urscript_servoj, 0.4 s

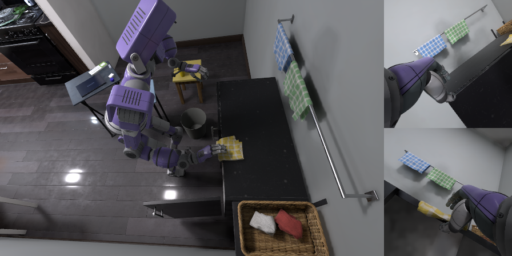R joints 3 6 11 103 151 -31 -141, 450 -225 807, 90 16 -41, 40 7 91, 50, tips 15 14 124, 21 79 125, 4 79 125, -12 80 121. L joints 44 100 -82 139 -75 -49 137, 350 268 878, 57 -18 -80, -76 24 -60, 36, tips 15 -21 124, 21 -72 125, 4 -72 125, -12 -73 122. Torso joints 404. Base. Camera 439 -645 1750, -15 52 -84, 99 4 -15
servoj([0.0482, 0.0976, 0.1874, 1.7991, 2.6309, -0.5409, -2.4555]) # right
rq_move(122) # right
set_thumb([0.015, 0.014, 0.124]) # right
set_index([0.021, 0.079, 0.125]) # right
set_middle([0.004, 0.079, 0.125]) # right
set_ring([-0.012, 0.080, 0.121]) # right
servoj([0.7742, 1.7404, -1.4243, 2.4335, -1.3109, -0.8549, 2.3844]) # left
rq_move(159) # left
set_thumb([0.015, -0.021, 0.124]) # left
set_index([0.021, -0.072, 0.125]) # left
set_middle([0.004, -0.072, 0.125]) # left
set_ring([-0.012, -0.073, 0.122]) # left
set_torso([0.404])
set_base([0.000, 0.000, 0.0000])

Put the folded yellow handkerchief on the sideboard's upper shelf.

servoj([0.0401, 0.1066, 0.1895, 1.8806, 2.5780, -0.4752, -2.3821]) # right
set_index([0.021, 0.080, 0.125]) # right
set_ring([-0.012, 0.079, 0.121]) # right
servoj([0.7749, 1.7430, -1.4236, 2.4359, -1.3107, -0.8549, 2.3850]) # left
rq_move(158) # left
set_index([0.021, -0.072, 0.126]) # left
